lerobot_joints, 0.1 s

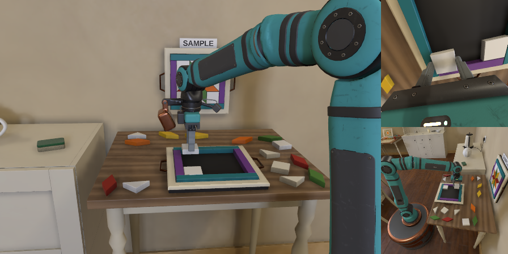R joints -3 6 104 0 71 -68, 698 39 65, 0 0 -100, -95 32 0, 53. Base. Camera -121 414 424, 86 -39 -31, -41 -91 1
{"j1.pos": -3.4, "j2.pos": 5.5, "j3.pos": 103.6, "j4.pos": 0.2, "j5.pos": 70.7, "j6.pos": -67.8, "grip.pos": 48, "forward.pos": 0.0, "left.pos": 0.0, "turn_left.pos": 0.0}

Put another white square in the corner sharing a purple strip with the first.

{"j1.pos": -3.4, "j2.pos": 5.5, "j3.pos": 103.7, "j4.pos": 0.2, "j5.pos": 70.6, "j6.pos": -67.9, "grip.pos": 39, "forward.pos": 0.0, "left.pos": 0.0, "turn_left.pos": 0.0}
